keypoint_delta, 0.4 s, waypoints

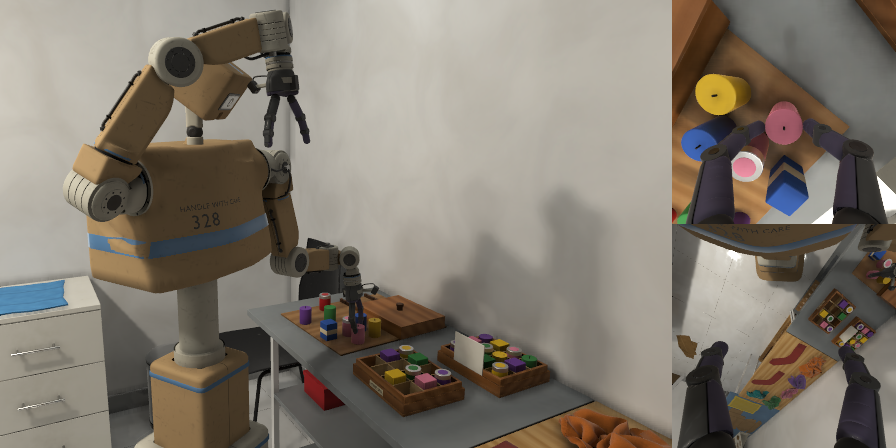R -105 72 1244, 12 99 -7, 50 0 87, 126, tips 0 -74 146, 0 74 147. L 82 716 1748, 13 99 -4, -30 0 -95, 44, tips 0 30 146, 0 -30 147. Base. Camera 781, 0 21 98, 100 -1 0

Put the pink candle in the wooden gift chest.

R500500500 L500500500506500519494500481t500483495i500524492 B500500500
